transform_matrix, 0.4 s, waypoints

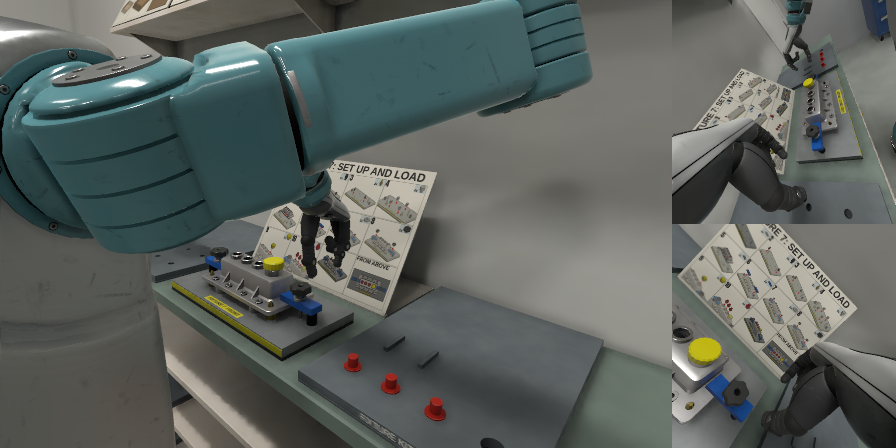R 431 -144 129, 0 0 -100, 99 -15 0, 30, tips 15 16 124, 15 78 125, 6 44 74. L 491 273 174, 0 -1 -100, -40 92 -1, 30, tips 15 -16 124, 15 -78 125, 7 -44 74. Base. Camera -76 -455 355, 84 49 -25, 51 -86 4
right matrix: 0.146 0.989 -0.001 0.431 0.989 -0.146 0.001 -0.144 0.001 -0.002 -1.000 0.129; gripper: 0.030; thumb: 0.015 0.016 0.124; index: 0.015 0.078 0.125; middle: 0.006 0.044 0.074
left matrix: -0.918 -0.396 -0.001 0.491 -0.396 0.918 -0.006 0.273 0.003 -0.005 -1.000 0.174; gripper: 0.030; thumb: 0.015 -0.016 0.124; index: 0.015 -0.078 0.125; middle: 0.007 -0.044 0.074
base: 0.000 0.000 0.000

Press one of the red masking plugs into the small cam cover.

right matrix: -0.358 0.934 -0.001 0.410 0.934 0.358 0.003 -0.189 0.003 0.000 -1.000 0.115; gripper: 0.031; thumb: 0.015 0.015 0.124
left matrix: -0.918 -0.396 -0.001 0.492 -0.396 0.918 -0.005 0.272 0.003 -0.004 -1.000 0.174; gripper: 0.029; thumb: 0.016 -0.016 0.124; index: 0.015 -0.077 0.125
